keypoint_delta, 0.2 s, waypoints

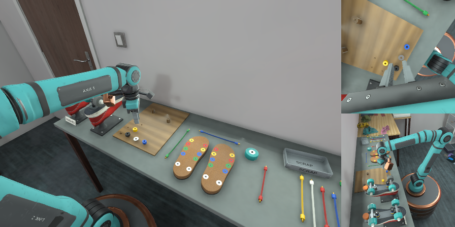R -185 478 625, 0 100 -1, 10 -1 -99, 24. Camera 1413, -3 59 81, 100 5 0

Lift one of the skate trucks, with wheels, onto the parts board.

R473458545505500501492500501
